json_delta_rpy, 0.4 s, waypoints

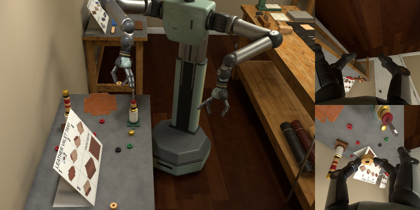R 651 -156 304, 43 2 -90, -5 100 -1, 26, tips 0 -23 144, 23 77 146, 0 21 146, -23 82 144. L 494 392 182, 39 7 -92, -16 99 1, 53, tips 0 36 145, 23 -102 129, 0 -35 147, -23 -102 129. Base. Camera 1978 719 1291, -73 -35 -59, -45 89 4

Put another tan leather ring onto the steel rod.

{"right": {"position": {"x": -37.6, "y": 63.5, "z": 11.3}, "rotation": {"roll": 0.3, "pitch": 0.3, "yaw": 5.4}, "grip": 0.10, "thumb": {"thumb_x": 0.0, "thumb_y": 5.0, "thumb_z": -2.0}, "index": {"index_x": 0.0, "index_y": 0.6, "index_z": -0.6}, "middle": {"middle_x": 0.0, "middle_y": -9.1, "middle_z": -3.0}, "ring": {"ring_x": 0.0, "ring_y": -1.4, "ring_z": 0.5}}, "left": {"position": {"x": -0.3, "y": 0.3, "z": -0.1}, "grip": 0.43, "thumb": {"thumb_x": 0.0, "thumb_y": 0.3, "thumb_z": 0.0}, "index": {"index_x": 0.0, "index_y": 0.7, "index_z": 0.8}, "middle": {"middle_x": 0.0, "middle_y": -0.4, "middle_z": 0.1}, "ring": {"ring_x": 0.0, "ring_y": 0.4, "ring_z": 0.5}}, "base": {"forward": 0.1, "left": 0.2, "turn_left": 0.0}}
